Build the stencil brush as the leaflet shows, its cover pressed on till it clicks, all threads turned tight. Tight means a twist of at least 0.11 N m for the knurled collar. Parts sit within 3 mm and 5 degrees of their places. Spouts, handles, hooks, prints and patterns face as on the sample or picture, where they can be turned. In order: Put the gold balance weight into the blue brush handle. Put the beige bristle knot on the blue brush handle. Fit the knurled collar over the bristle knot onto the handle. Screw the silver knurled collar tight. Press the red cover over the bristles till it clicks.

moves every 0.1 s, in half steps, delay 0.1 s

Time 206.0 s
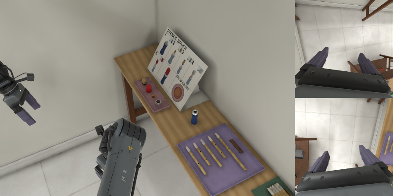C547 R461714365483596521573498569094e475635279 L380706421537592486516479404094e327578460

hold
R506496503501504499500 L510496502499492501500
R517490509504510496496 L525490507493478504493
R531484515507518493500 L546480514487462507500
R542478521510524490493 L564474519484446509487
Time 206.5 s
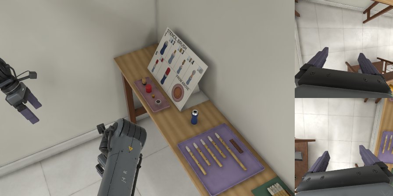C547 R465712367487596525577494563094e475635277 L385704422537592487532475409094e327577460

R553470524515532489500 L581468523480432511500
R563462529517538489491 L591464524477422511487
R570460534522540488500 L595460529477416511500
R571458538524542488497 L595460529476414509494
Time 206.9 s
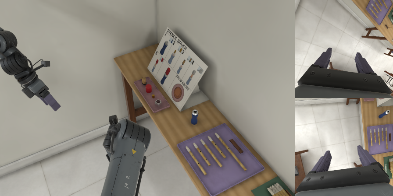C547 R478704374504592538590480539083e476634273 L405696428536593493577466446074e323588459

R572458534526542490500 L594460527476414509500
R574454535527540491496 L592462526477416508494
R574454535530540491500 L595462526479416506500
R569454536533540494496 L595462526477416505494
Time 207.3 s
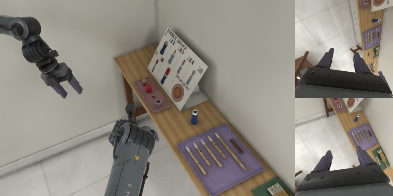C547 R494695382524582552595470504076e476634268 L426687434534594498594466509062e331618454

R570454534534538496500e488514487 L595462526477416505500e616550501
R572454534536536494496 L594462527479416504494e617506514
R572454534537534496500 L595460529480414502500e614472522
R570454534538532497497 L595460529480414499494e608452522
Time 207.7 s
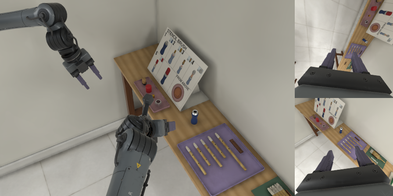C547 R510685389542566562591471469068e474637267 L447679440531595503568475568050e356621456

R571452535540530496500 L597458527480414499500e603446516
R568452535541528497496 L597458527480414496494e602444506
R567454531541526497500 L597456527482414495500e596446498
R564456528541524497500 L595458529480414494495e595450488
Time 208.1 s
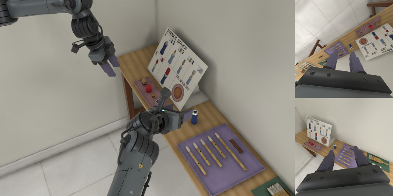C547 R525674396558545568580483443061e472639271 L468670446529595509512487598038e378609457

R554460526537520498500 L588462524483422494500e585450483
R544468524531514498497 L577466521486432494500e574446483
R532478517523510498500 L557474518492446494500e553452486
R522484509516506499500 L538482511493464496500e534464490
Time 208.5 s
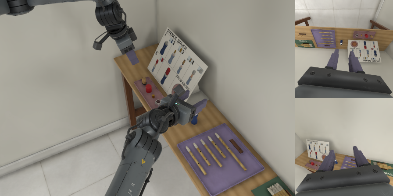C547 R536667401566529569573497431058e470640278 L484663451527595514461498592033e395598454

R511490506508504500500 L521492505497480497500e519478494
R506496503 L510496502499492499500
hold
hold
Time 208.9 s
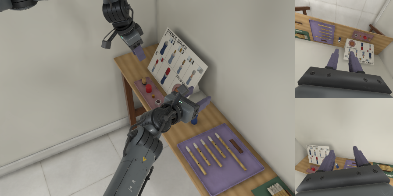C547 R537666402568526569571500430058e470640279 L487662451527595514452500588033e397595453

hold
B501503499
B504511498
B508521496
B511532494
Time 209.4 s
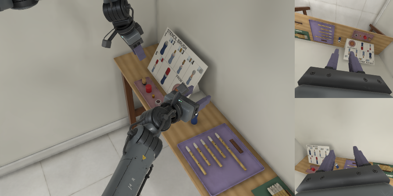C547 R537666407568526568571500430058e469640284 L488662457527595514453500588033e398595457

B514541492
B517549491
B520555490
B521559489
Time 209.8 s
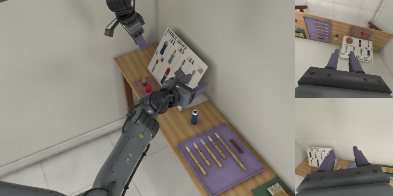C547 R537666425570526566569500428058e466640303 L489662477527595513456500590033e399595478

B522561488
B522561488
L500500500 B521559489
B520556489
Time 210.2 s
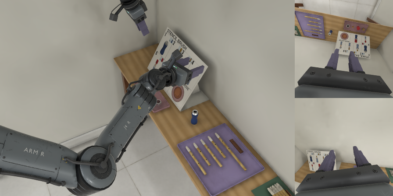C547 R538666445572526564567500425058e462640328 L492662498528595513459500591033e402595506

B518551490
B515544492
B512535494
B509525495
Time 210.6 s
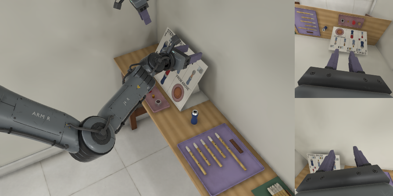C547 R539666462574526562565500424058e460640347 L494662516528595512461500592033e404596526

B505514497
hold
hold
hold
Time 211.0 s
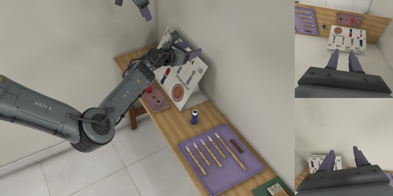C547 R539666464574526562564500423058e460640350 L494662519528595512461500592033e405596529

hold
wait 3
R500506500e500506500 L500506500e500506500
R500516500e500516500 L500516500e500516500
R500528500e500528500 L500528500e500528500
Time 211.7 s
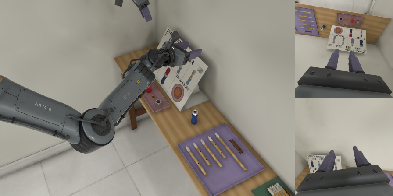C547 R539667464574526562564500423058e460642350 L494663519528595512461500592033e405597529

R500536500e500536500 L500536500e500536500
R500544500e500540500 L500544500e500542500
R500550500e499544502 L500550500e500546500
R500550500e497546503 L500552500e500548500
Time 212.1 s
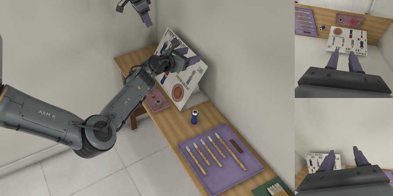C547 R539676464574526562564500423058e460651350 L494672519528595512461500592033e405606529

R500546500e499544502 L500544500e500544500
R500540500e500542500 L500540500e500540500
R500540500e500540500 L500540500e500540500
R500538500e501538498 L500538500e500540500
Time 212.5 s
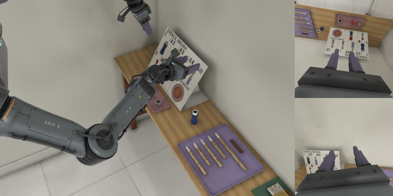C547 R539685465574526562564500423058e459660350 L494682519528595512461500592033e405616529

R500540500e500540500 L500538500e500540500
R500538500e500540500 L500538500e500540500
R500540500e500540500 L500542500e500540500
R500538500e500540500 L500540500e500540500
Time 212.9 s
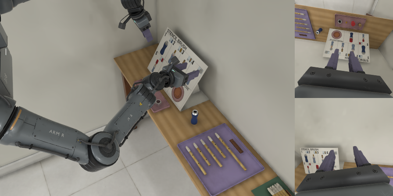C547 R539694465574526562564500423058e459669350 L494691519528595512461500592033e405625529

R500540500e500540500 L500540500e500540500
R500540500e500540500 L500538500e500538500
R500540500e500540500 L500540500e500540500
R500538500e500540500 L500538500e500540500
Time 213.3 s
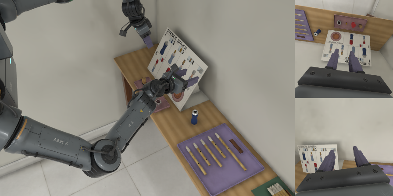C547 R539703464574526562564500423058e459678350 L494700519528595512461500592033e405633529

R500538500e500540500 L500538500e500540500
R500540500e500540500 L500540500e500540500
R500542500e500540500 L500540500e500540500
R500540500e500540500 L500540500e500540500
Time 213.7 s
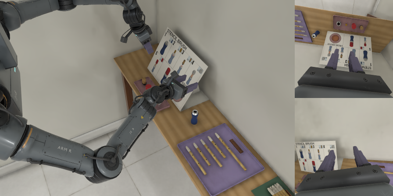C547 R539712464574526562564500423058e459687350 L494708519528595512461500592033e405642529

R500538500e500540500 L500540500e500540500
R500538500e501540498 L500538500e500538500
R500532500e503540497 L500532500e500536500
R500522500e503530497 L500520500e500528500
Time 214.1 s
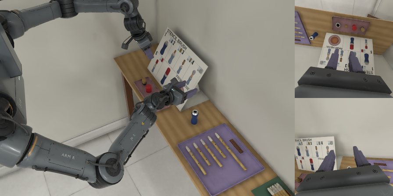C547 R539721464574526562564500423058e460695350 L494717519528595512461500592033e405651529

R500510500e501516498 L500510500
hold
hold
hold
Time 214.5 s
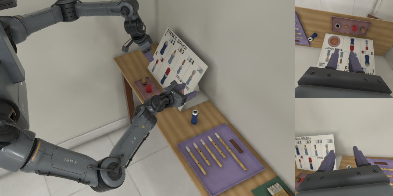C547 R539722464574526562564500423058e460697350 L494719519528595512461500592033e405653529

hold
hold
R500504500 L500504500
R500510500e500510500 L500510500e500508500
R500520500e500520500 L500520500e500520500
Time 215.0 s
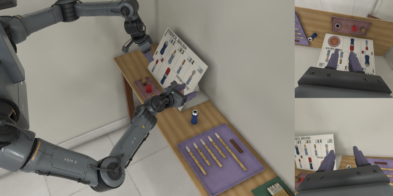C547 R539724464574526562564500423058e460698350 L494720519528595512461500592033e405653529

R500530500e500530500 L500528500e500530500
R500538500e500536500 L500538500e500536500
R500546500e499542502 L500546500e500542500
R500550500e499544502 L500550500e500546500
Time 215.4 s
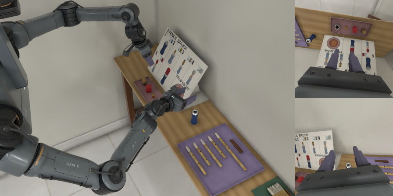C547 R539732464574526562564500423058e460706350 L494728519528595512461500592033e405661529

R500548500e499544502 L500548500e500546500
R500542500e500542500 L500544500e500544500
R500542500e500542500 L500544500e500542500
R500544500e500542500 L500544500e500542500
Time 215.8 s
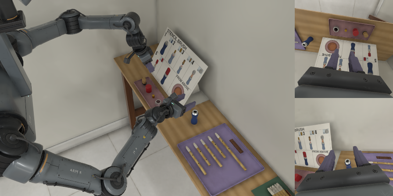C547 R539742464574526562564500423058e459715350 L494739519528595512461500592033e405671529

R500542500e500542500 L500538500e500542500
R500540500e500542500 L500538500e500542500
R500540500e500542500 L500542500e500542500
R500540500e500542500 L500542500e500540500
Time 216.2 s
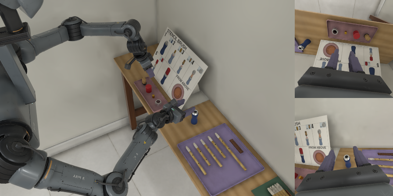C547 R539751465574526562564500423058e459725350 L494748519528595512461500592033e405680529

R500542500e500542500 L500542500e500540500
R500542500e500542500 L500542500e500542500
R500542500e500540500 L500542500e500542500
R500542500e500540500 L500540500e500542500
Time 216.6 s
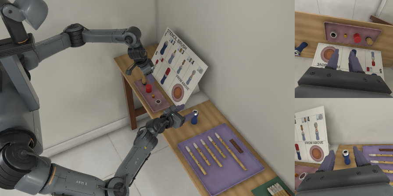C547 R539761464574526562564500423058e459734350 L494757519528595512461500592033e405690529

R500540500e500540500 L500540500e500540500
R500538500e500540500 L500538500e500540500
R500538500e500540500 L500538500e500540500
R500540500e500540500 L500542500e500540500
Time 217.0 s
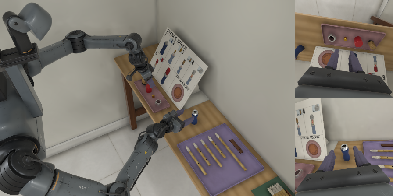C547 R539769464574526562564500423058e459743350 L494765519528595512461500592033e405699529

R500540500e500540500 L500540500e500538500
R500540500e500540500 L500538500e500540500
R500534500e501538498 L500534500e500538500
R500526500e503536497 L500526500e502532501
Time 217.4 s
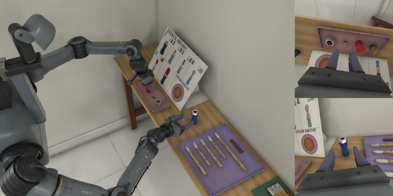C547 R539778465574526562564500423058e459752350 L494774519528595512461500592033e405707529

R501516498e503524497 L500516500e500520500
hold
hold
hold
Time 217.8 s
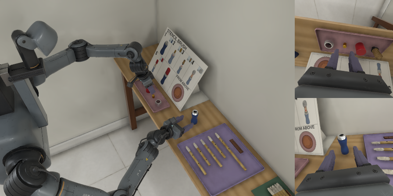C547 R539779464574526562564500423058e460754350 L494776519528595512461500592033e405710529

R499502502
hold
R503502503 L500504500
R512506511 L503512503
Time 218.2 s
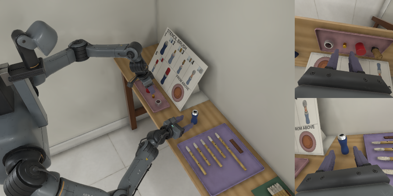C547 R540780465574526562564500423058e460754350 L494776519528595512461500592033e405710529

R524508521 L506522505e501500498
R533512532 L509532508e505498497
R542514537500498500493 L511540509501498498496e505498497
R541516536 L508542507e503504497
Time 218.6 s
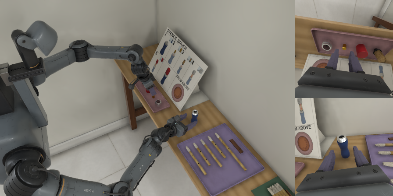C547 R547782471574526562565500424058e461752360 L496783521528595512461500592033e406710529

R537512530500500500490 L504536501500500500494
R527510524 L503530500
R520508517 L500520500
L499510502
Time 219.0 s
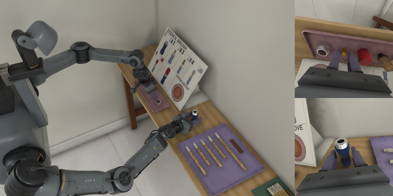C547 R553784476574526563565500424048e461747372 L497789521528595512461500592027e407712528

R502502501
hold
R500500500500500500460 L500500500500500500473
R500500500500500500460
R500500500500500500460
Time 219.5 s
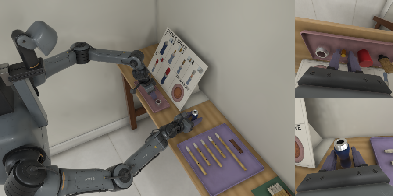C547 R553785477574526563565500424048e461747372 L497790521528595512461500592027e407712528

hold
R500500500500500500465
hold
hold
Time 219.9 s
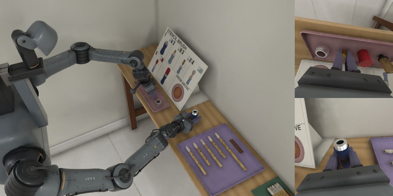C547 R553785477574526562565500424033e461747372 L497790521528595512461500592013e407712528

hold
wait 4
R492488501500498500500 L501482498
R477478501500496500500 L502462494
R451484505500490500500 L508446475500504500500
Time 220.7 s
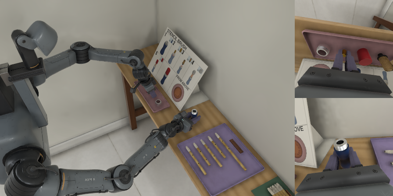C547 R551782477573526563566500425033e461748369 L497786520528595512461500592013e407710528

R421496508500484500500 L512440452500510500500e517462493
R400500508500480500500 L519442426500514500500e531446482
R393500510500478500500 L527452409499518502500e542436470
R396500510500476500500 L530458402499520502500e546444463
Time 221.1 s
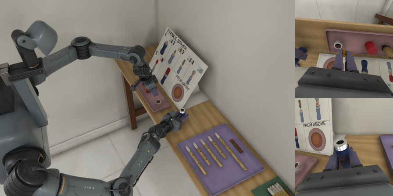C547 R531782479563526573576500434033e460753357 L501774506529595509470500596013e413700524

R404500509500478500500e497510473 L530456402500520500500e544452456
R421502508500482500500e490514472 L528458405500518500500e541458453
R441506507503488500500e489516482 L527462409500518500500e539468452
R468514504502494501500e492512491 L522478423500516500500
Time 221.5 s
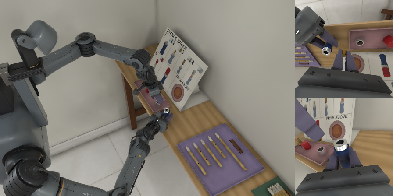C547 R513783480553526581583500445033e458756350 L507765485530595505484500599013e422691514

R487516502500496500500 L517494441500512500500
R497514503 L512512468500506500500
L504522490
L500518500
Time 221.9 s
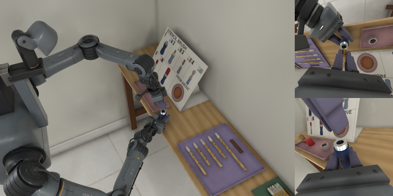C547 R512785481552526581584500446033e457757350 L510767476530595503490500599013e426692509

hold
hold
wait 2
L498502499
L498504499
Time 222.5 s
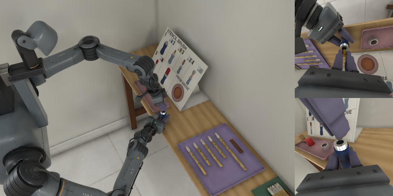C547 R512785481552526581584500446033e457757350 L510767476530595503490500599013e426692510

L498506499
L497508500
L499508502
L500508500
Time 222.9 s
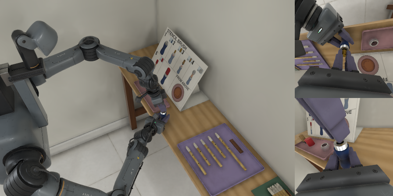C547 R512785481552526581584500446033e457757350 L509769476530595503490500599013e426693510

L500508500
L500508500
L500506500
hold
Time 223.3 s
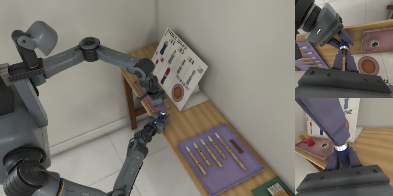C547 R512785481552526581584500446033e457757350 L510770476530595503490500599013e426694510

hold
hold
L500500500500500500517
hold
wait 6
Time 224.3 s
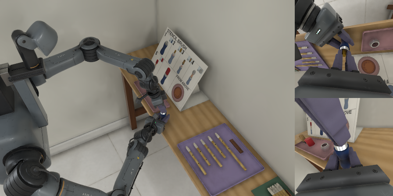C547 R512785481552526581584500446033e457757350 L510770476530595503490500599028e426694510

hold
hold
L499492502
L498476506
L490472523500496500500
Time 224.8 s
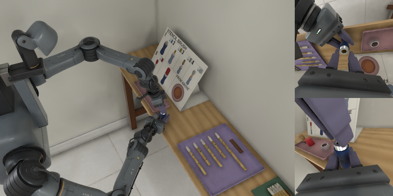C547 R512785481552526581584500446033e457757350 L509768477531595503490500599030e425693510

L479480551500490500500
L469490574499484502503e463490545
L463502590499482502500
L461508596500480500505
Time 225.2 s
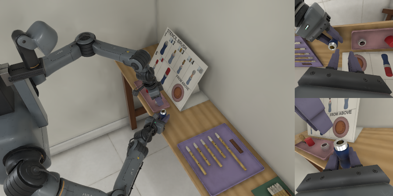C547 R512785481552526581584500446033e457757350 L504765492530595506480500598030e418691519

L460512598502480501500
L461510599502480501507
L461510599500480500500e452500540
L461510596500480500500
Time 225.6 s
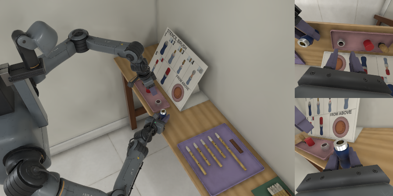C547 R512785481552526581584500446033e457757350 L495768513528595511465500594037e407693529

L461510596500480500500
L461510596500480500503
L461508596500480500500
L465510589501482498500
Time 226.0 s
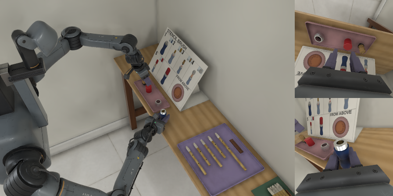C547 R512785481552526581584500446033e457757350 L486770535526595515451500587040e397694536

L470512577501484498500e470502516
L478516555500488500500e481502510
L488522529500494500500e490508505
L495522509e496508502
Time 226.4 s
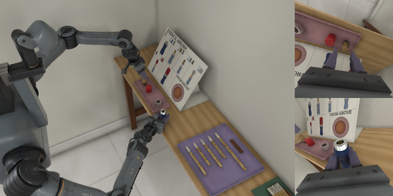C547 R512785481552526581584500446033e457757350 L481774547525595517443500582040e392695538

hold
hold
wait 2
L500500500
hold
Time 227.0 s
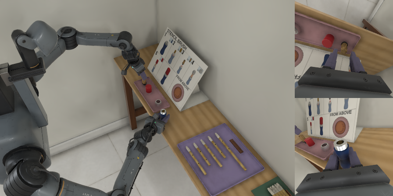C547 R512785481552526581584500446033e457757350 L481775547525595517443500582040e392696538

hold
L502512501
L503528503500500500497
L503540503
L502544504
